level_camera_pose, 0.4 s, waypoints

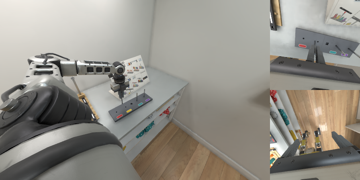R 352 162 15, 0 100 0, 65 0 -76, 110. L -95 422 470, -1 100 0, 79 1 61, 7. Base. Head 49 38. Camera 554, 0 62 79, 100 0 0
R588541254500600500565500424110 L476605367499600500579501561007 B500500500 E500500

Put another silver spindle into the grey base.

L482613368500600500580500560000
